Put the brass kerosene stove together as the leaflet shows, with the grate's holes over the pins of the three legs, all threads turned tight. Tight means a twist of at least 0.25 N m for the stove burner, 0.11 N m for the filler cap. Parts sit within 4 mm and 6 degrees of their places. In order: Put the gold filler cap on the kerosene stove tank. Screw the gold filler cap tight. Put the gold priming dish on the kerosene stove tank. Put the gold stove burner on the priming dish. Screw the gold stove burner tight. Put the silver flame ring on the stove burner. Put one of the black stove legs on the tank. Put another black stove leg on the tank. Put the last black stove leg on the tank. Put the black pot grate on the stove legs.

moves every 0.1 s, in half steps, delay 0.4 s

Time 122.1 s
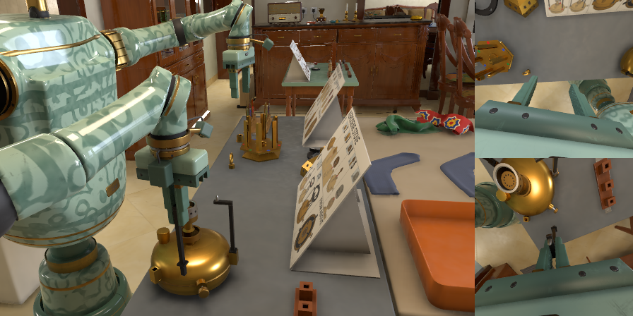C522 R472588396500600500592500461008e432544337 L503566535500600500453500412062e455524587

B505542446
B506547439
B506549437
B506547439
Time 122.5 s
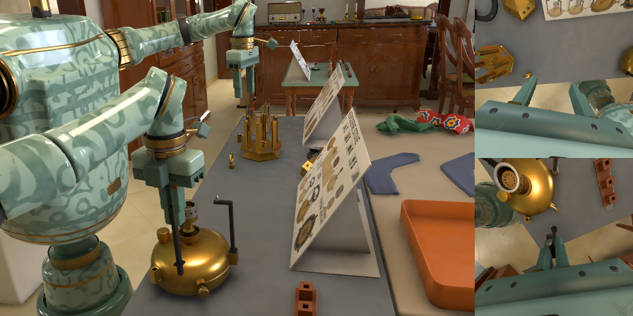C522 R470588396500600501590500457008e428544340 L507566533500600500449500414062e462524588

B505541446
B504533458
B502522473
B501510488
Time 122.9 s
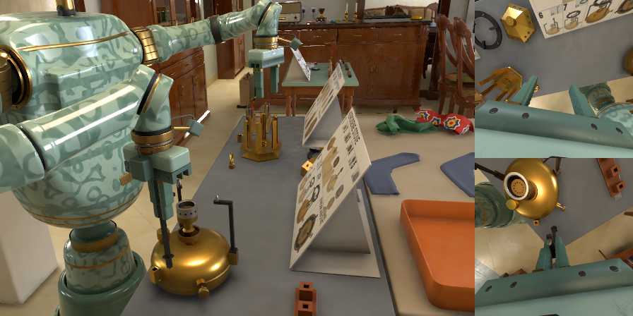C522 R464588402500600500582500442008e413544353 L524566531500600500435500424062e489524592

hold
hold
hold
hold
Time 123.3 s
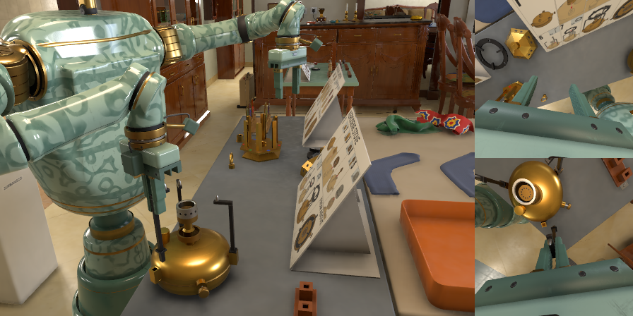C522 R461588407500600500574500432008e403544365 L537566527500600500426500433062e509524592

R490508517
R477516531500502500500
R475518534
R480514530
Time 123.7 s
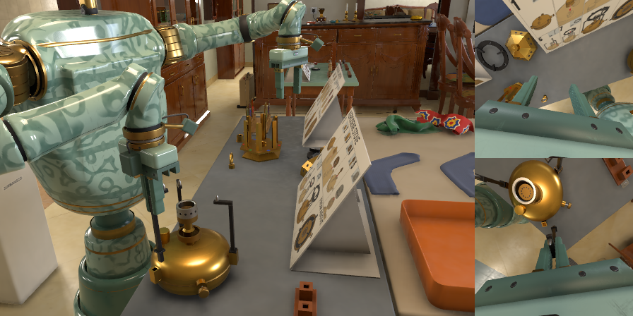C522 R461588407500600500573500432008e403544365 L537566526500600500426500433062e510524592

R487508518
hold
hold
hold
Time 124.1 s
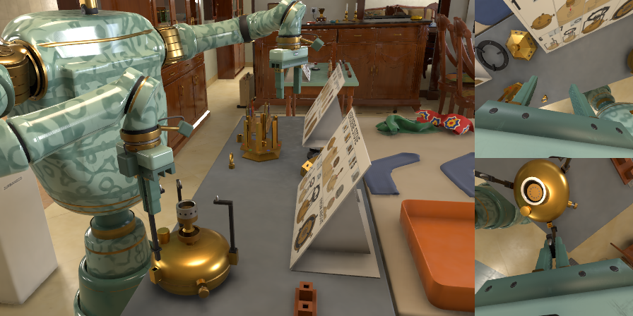C522 R457591412500600500573500431008e403545365 L537566527500600500426500433062e510524592

R500500500
R500504500
R498508499
R497510498
